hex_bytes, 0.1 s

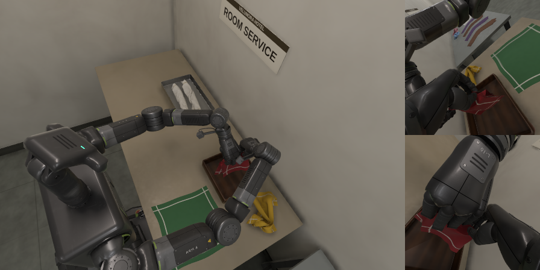R 267 842 475, 10 99 5, -32 -1 95, 0, tips 18 47 121, 20 61 125, 4 57 124, -13 54 122, -28 56 109. L 177 842 441, 10 99 5, -48 0 88, 0, tips 15 -47 121, 22 -57 125, 4 -57 125, -13 -53 122, -28 -55 109. Base. Camera 1875, 7 82 56, 100 -8 0

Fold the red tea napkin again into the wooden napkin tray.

7F779C83B80283C80EFFF80080080080080080080080080080080080080080080080A79D8407F9841801FFF800800800800800800800800800800800800800800800800800800
